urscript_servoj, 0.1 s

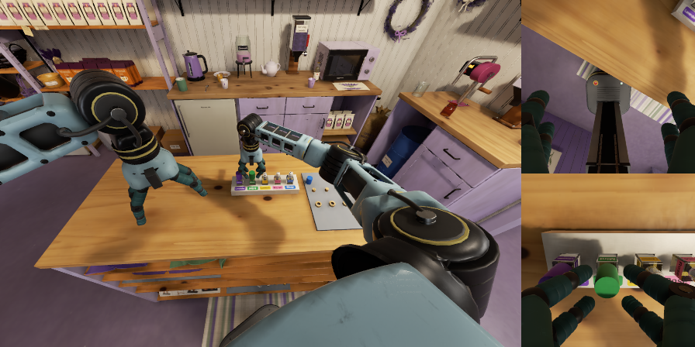R joints 59 40 -58 72 -115 93 -35, 554 -282 105, 0 0 -100, -50 -86 0, 29, tips 19 -23 131, 19 23 131, -19 22 131, -19 -22 130. L joints 104 18 -86 96 -76 97 -10, 409 8 313, 0 0 -100, 0 -100 0, 112, tips 19 66 131, 19 -66 131, -19 -66 131, -19 66 131. Torso joints 833. Head -33 47. Camera 113 -37 636, 57 -37 -73, -54 -84 0
servoj([1.0336, 0.6948, -1.0144, 1.2537, -2.0034, 1.6157, -0.6090]) # right
rq_move(188) # right
set_thumb([0.019, -0.023, 0.131]) # right
set_index([0.019, 0.023, 0.131]) # right
set_middle([-0.019, 0.022, 0.131]) # right
set_ring([-0.019, -0.022, 0.130]) # right
servoj([1.8130, 0.3100, -1.5010, 1.6775, -1.3257, 1.6917, -0.1807]) # left
rq_move(0) # left
set_thumb([0.019, 0.066, 0.131]) # left
set_index([0.019, -0.066, 0.131]) # left
set_middle([-0.019, -0.066, 0.131]) # left
set_ring([-0.019, 0.066, 0.131]) # left
set_torso([0.833])
set_head([-0.5748, 0.8213])

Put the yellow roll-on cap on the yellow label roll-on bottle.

servoj([1.0431, 0.6907, -1.0140, 1.2410, -2.0040, 1.6187, -0.6170]) # right
set_middle([-0.019, 0.022, 0.130]) # right
